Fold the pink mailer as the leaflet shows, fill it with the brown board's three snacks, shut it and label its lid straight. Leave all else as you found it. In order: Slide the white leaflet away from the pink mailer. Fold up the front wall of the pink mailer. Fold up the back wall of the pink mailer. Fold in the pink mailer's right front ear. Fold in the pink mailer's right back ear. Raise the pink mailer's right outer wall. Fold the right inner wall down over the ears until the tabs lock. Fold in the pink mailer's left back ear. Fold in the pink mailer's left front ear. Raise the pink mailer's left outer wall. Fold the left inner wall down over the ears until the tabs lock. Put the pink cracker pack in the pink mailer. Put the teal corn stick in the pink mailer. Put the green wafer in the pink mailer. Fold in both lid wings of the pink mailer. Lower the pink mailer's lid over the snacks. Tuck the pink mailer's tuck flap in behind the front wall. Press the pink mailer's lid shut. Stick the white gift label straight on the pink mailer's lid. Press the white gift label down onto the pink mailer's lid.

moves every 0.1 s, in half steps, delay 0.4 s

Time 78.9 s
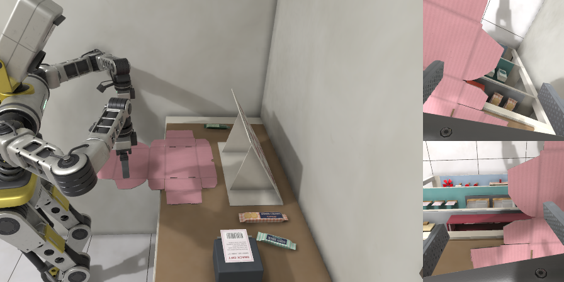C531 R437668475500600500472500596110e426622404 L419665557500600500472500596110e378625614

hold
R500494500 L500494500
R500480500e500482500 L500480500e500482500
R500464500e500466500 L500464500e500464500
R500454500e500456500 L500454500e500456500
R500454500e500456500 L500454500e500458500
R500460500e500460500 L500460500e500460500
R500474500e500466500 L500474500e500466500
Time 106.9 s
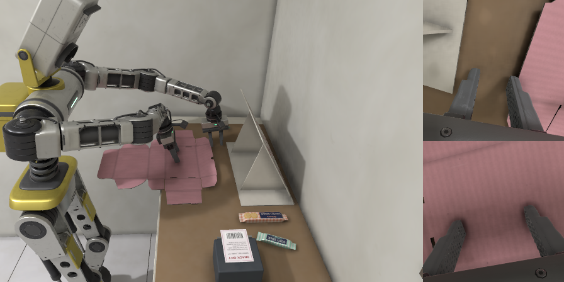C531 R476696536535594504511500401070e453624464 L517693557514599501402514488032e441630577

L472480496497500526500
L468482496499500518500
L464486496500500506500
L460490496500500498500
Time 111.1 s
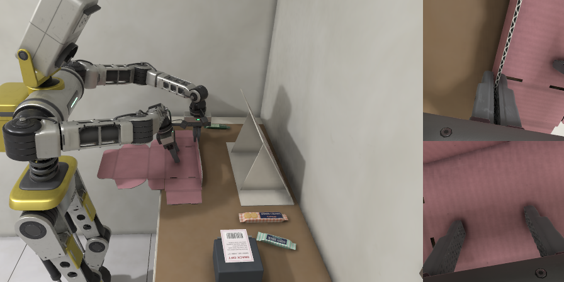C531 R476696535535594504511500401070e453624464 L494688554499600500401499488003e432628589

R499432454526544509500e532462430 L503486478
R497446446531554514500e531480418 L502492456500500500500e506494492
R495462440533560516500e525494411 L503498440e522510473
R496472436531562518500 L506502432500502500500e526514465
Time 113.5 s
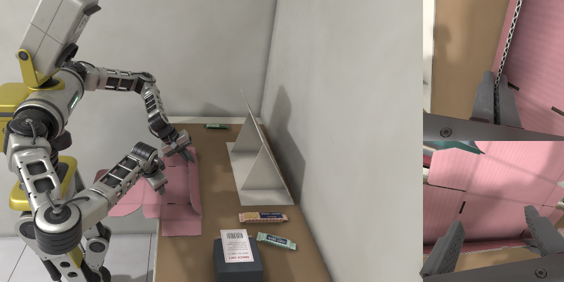C531 R463673458502585553438460568070e431627367 L491690517562578506422563493003e436636581

R496508466505522522500 L496512508503498486500e551394403
R493512442505524524500e457482480 L497510512503498490500e530434432
R492514423505524524500 L499510512e510482472
R495510448501516514500 Le502504494
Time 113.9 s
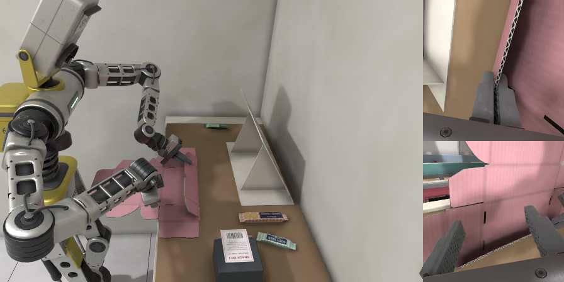C531 R462675449498582558468445577070e420625361 L490691515578562506438578495003e442624576

R497506484500506506500
R500500500
L500508508
hold
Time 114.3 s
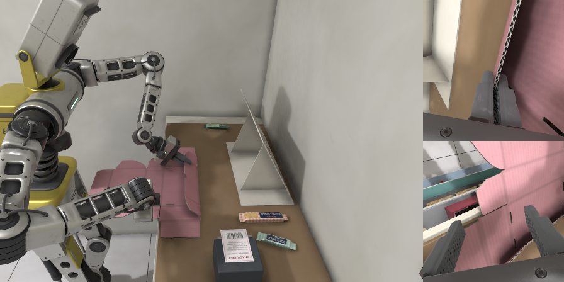C531 R461677436495579562492438578070e411621356 L490691516581558507443582495004e449608563

hold
hold
hold
hold
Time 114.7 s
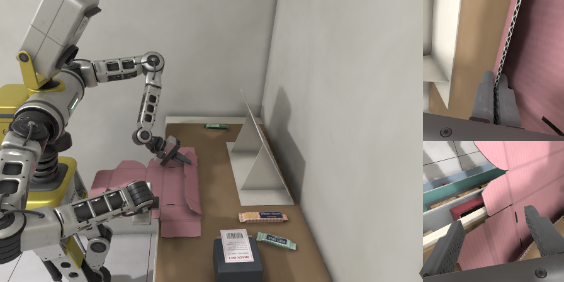C531 R461677435495579562494438578070e409621356 L489691516581558507442582495003e449608563

hold
hold
hold
hold
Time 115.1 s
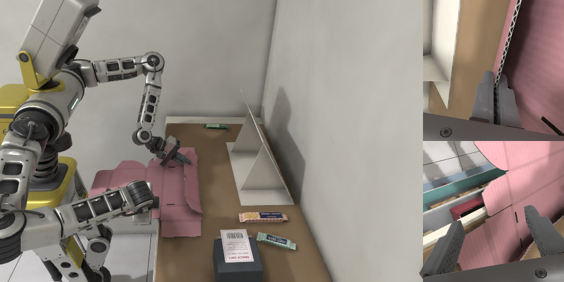C531 R461677435495579562493438578070e409621356 L489691516581558507442582495003e449609563

hold
hold
hold
hold
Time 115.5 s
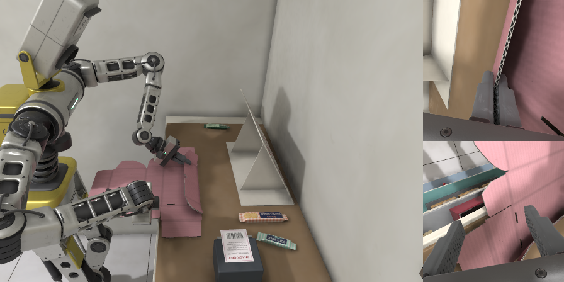C531 R461677435495579561493438578070e409621356 L489692516581558507443582495003e449609563

hold
Re498510502
hold
Re494520502
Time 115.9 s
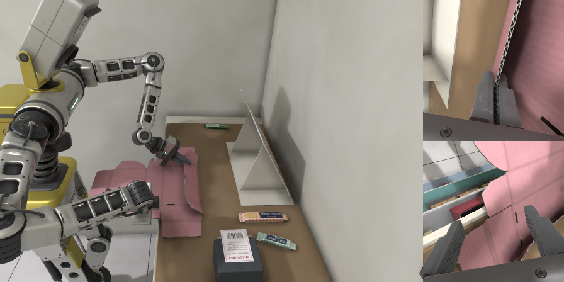C531 R461677435495579562493438578070e409621356 L489692516581558507443582495003e449609563

hold
Re494522502
hold
Re494522502
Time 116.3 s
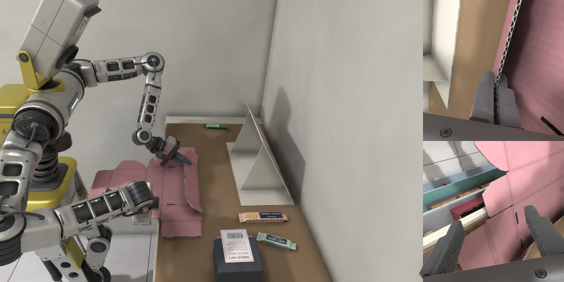C531 R461677435495579561493438578070e409622356 L489692516581558507443582495003e449609563

Re494528504
R500502502e496530506
Re494532506
Re494536508
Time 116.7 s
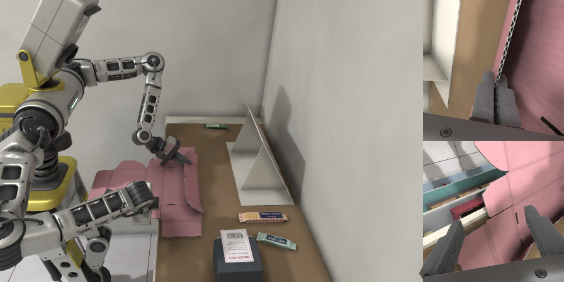C531 R461677435495579561493438578070e408626356 L489692516581558507443582495003e449609563

Re493544512
Re495548516
Re493552518
Re495558524
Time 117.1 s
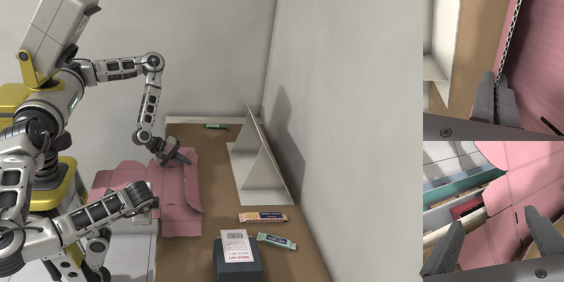C531 R461678435495579562493438578070e407633357 L489692516581558507443582495003e449609563

R500502502500500500493e492562528
R494512504514506499500e463548518
R484526505532512496500e425544514
R476536505542516494493e400552525
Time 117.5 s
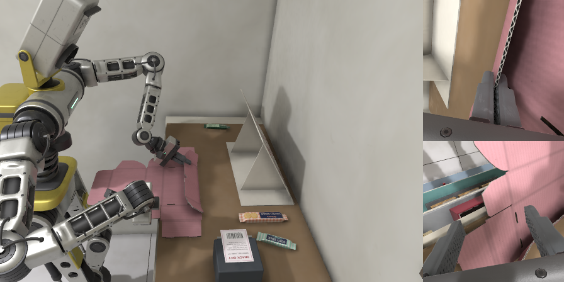C531 R461677435495579562493438578070e405643360 L489692516582557507443582495003e449609563

R474540507550520495500e387562544
R472544506558524493493
R471546508562524493500
R471544512562522495493
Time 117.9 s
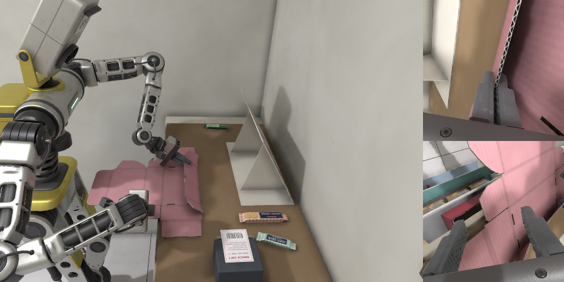C531 R458681436500568574496427568056e396655365 L489692516581558507443582495003e449609563

R473544523558518495500
R480540535550516497493
R500522564528508498500
R519506587508502498495
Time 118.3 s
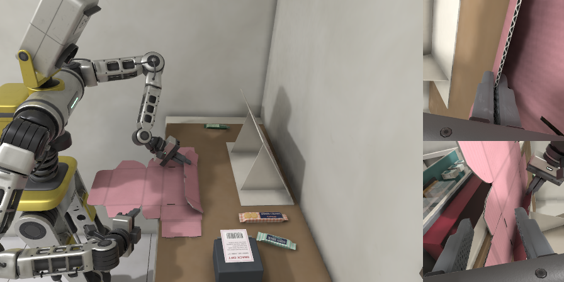C531 R452691437518529594501404529042e373668378 L489692516581558507443582495003e449609563

R525500590
R522500577
R517500561
R512500545
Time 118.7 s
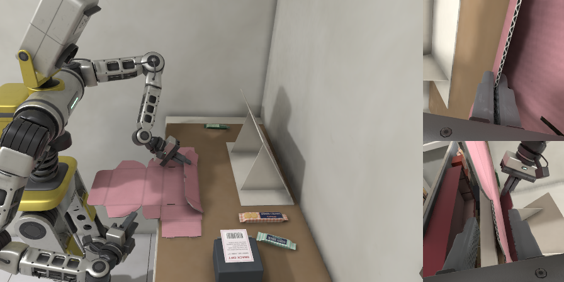C531 R450697448527499596500400499030e365678396 L489692516581558507443582495003e449609563

R507500524
hold
hold
R500500500500500500493
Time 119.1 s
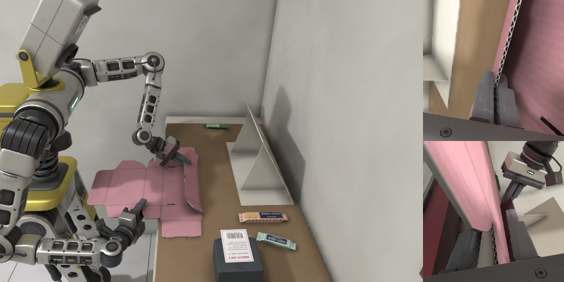C531 R454697464527500596500400500030e369682403 L489692516581558507443582495003e449609563

hold
R502500500500500500493
hold
R500500500500500500494
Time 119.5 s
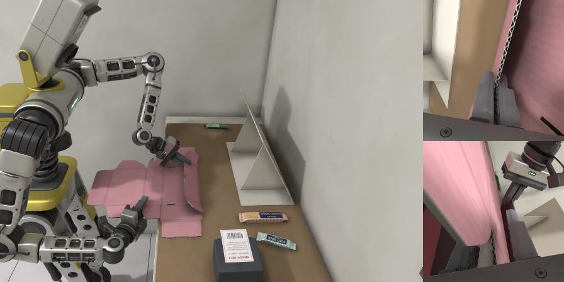C531 R455697465527500596500400500030e370683404 L489692516582557507443582495003e449609563

hold
R500500500500500500497
hold
R502500500500500500497
